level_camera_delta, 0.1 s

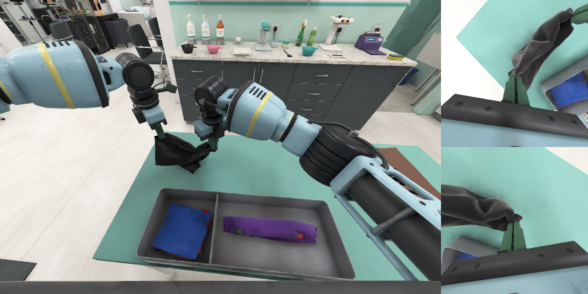R -25 405 403, -1 100 8, 84 -3 54, 2. L -202 351 401, 1 100 7, 56 5 -83, 2. Base. Head 0 46. Camera 1348, 0 72 70, 100 0 0

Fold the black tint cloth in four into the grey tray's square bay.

R510471506502504501502 L506483510502504500501
